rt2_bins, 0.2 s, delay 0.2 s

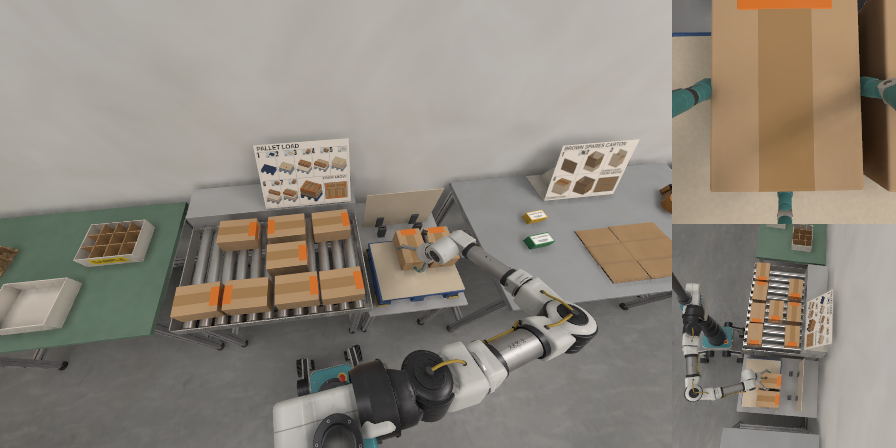R 498 -482 16, 39 -3 -92, -54 -82 -20, 122, tips 0 -70 200, 63 37 200, -50 30 200. Base. Head -12 57. Camera 79 -27 1066, 53 -11 -84, -21 -98 -1

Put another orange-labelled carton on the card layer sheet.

0 128 128 128 128 128 128 66 128 126 129 130 129 128 125 129 128 128 128 128 128 128
